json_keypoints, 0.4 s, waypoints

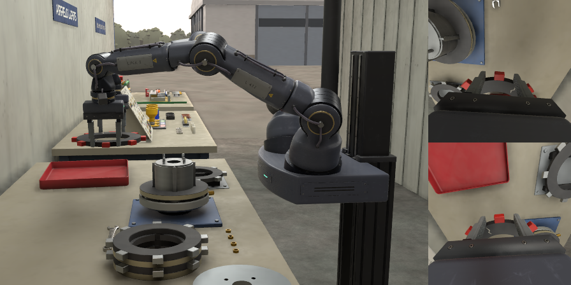R 650 -162 1024, 0 9 -100, -100 0 0, 62. L 651 43 1024, 0 -9 -100, 100 0 0, 63. Base. Camera 491 1527 1289, -10 -98 -18, -99 11 0
{"right": {"points": [650.6, -172.7, 1143.6, 691.5, -161.8, 1024.0, 609.2, -162.0, 1024.2]}, "left": {"points": [651.3, 54.0, 1143.8, 692.0, 43.4, 1024.0, 609.4, 43.3, 1024.4]}, "base": [0.0, 0.0, 0.000]}

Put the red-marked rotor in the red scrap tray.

{"right": {"points": [649.8, -166.5, 1144.7, 690.4, -151.2, 1025.5, 608.3, -151.8, 1025.7]}, "left": {"points": [650.4, 45.9, 1145.3, 691.2, 31.8, 1026.0, 608.7, 31.3, 1026.4]}, "base": [26.8, -118.5, 0.003]}
